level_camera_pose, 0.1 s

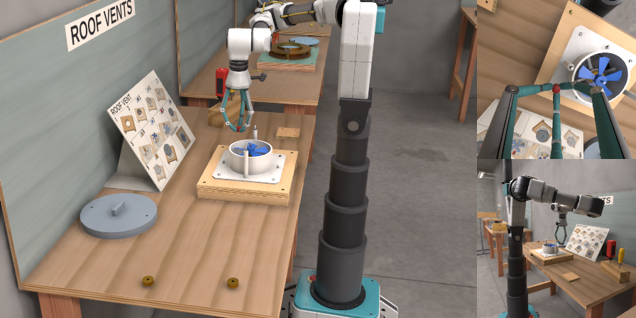R 2 709 1703, 0 100 1, -27 1 -96, 12, tips 0 -14 198, 11 6 199, -9 5 198. Base. Camera 850, 0 43 90, 100 0 0
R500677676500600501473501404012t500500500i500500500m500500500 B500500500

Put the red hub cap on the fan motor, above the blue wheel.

R506672658500600501480501402000t500512496i486490494m515491494
